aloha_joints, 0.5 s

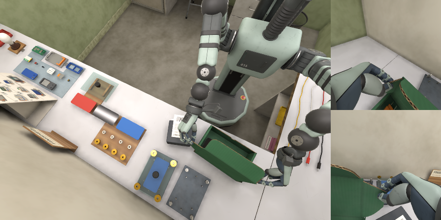R joints 157 10 13 104 11 8 40, 632 -164 184, 49 47 -73, 81 -56 18, 3, tips 13 32 104, 21 45 106, 5 49 105, -8 34 55. L joints 123 19 79 67 74 6 39, 670 111 189, 49 -56 -66, -50 -81 32, 0, tips 11 -33 103, 19 -42 105, 5 -46 106, -9 -36 47. Torso joints 561. Base. Camera 740 -191 809, -29 -18 -94, -39 92 -6
[2.140, 0.327, 1.386, 1.173, 1.293, 0.103, 0.675, 0.00, 0.011, -0.033, 0.103, 0.019, -0.042, 0.105, 0.005, -0.046, 0.106, -0.009, -0.036, 0.047, 2.745, 0.169, 0.219, 1.817, 0.198, 0.138, 0.700, 0.03, 0.013, 0.032, 0.104, 0.021, 0.045, 0.106, 0.005, 0.049, 0.105, -0.008, 0.034, 0.055, 0.561, 0.000, 0.000, 0.000]

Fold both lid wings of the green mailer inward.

[2.169, 0.299, 1.332, 1.178, 1.267, 0.061, 0.719, 0.00, 0.020, -0.059, 0.090, 0.018, -0.036, 0.103, 0.003, -0.027, 0.094, -0.009, -0.036, 0.047, 2.759, 0.033, 0.297, 1.822, 0.438, 0.086, 1.014, 0.00, 0.016, 0.058, 0.091, 0.016, 0.030, 0.099, 0.004, 0.036, 0.098, -0.008, 0.034, 0.052, 0.561, 0.000, 0.000, 0.000]
